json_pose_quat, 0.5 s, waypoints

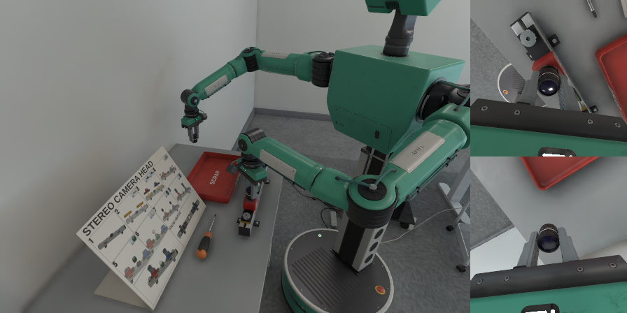R 523 -625 101, 0 -1 -100, 90 44 0, 30. L 533 -95 128, 0 0 -100, 3 -100 0, 30. Base. Camera 951 506 744, -43 -73 -54, -86 51 -1
{"right": {"position": [0.523, -0.625, 0.101], "rotation": [0.002, 0.528, 0.849, -0.002], "gripper": 0.030}, "left": {"position": [0.533, -0.095, 0.128], "rotation": [0.000, -1.000, -0.015, -0.001], "gripper": 0.030}, "base": [0.000, 0.000, 0.000]}

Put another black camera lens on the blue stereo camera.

{"right": {"position": [0.482, -0.508, 0.119], "rotation": [0.002, 0.206, 0.979, -0.001], "gripper": 0.000}, "left": {"position": [0.533, -0.095, 0.126], "rotation": [0.002, -0.859, 0.513, -0.001], "gripper": 0.020}, "base": [0.000, 0.000, 0.001]}
